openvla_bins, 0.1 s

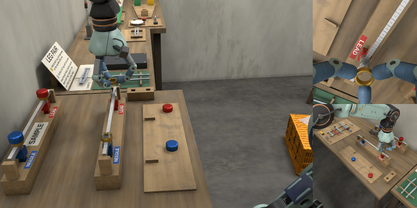R -118 -55 807, 3 86 51, -100 6 -3, 23, tips 0 -20 132, 16 9 131, -16 9 131. Camera 477, -3 -86 -50

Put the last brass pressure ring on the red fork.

128 132 130 128 129 126 14 128 128 128 128 128 128 128 128 128
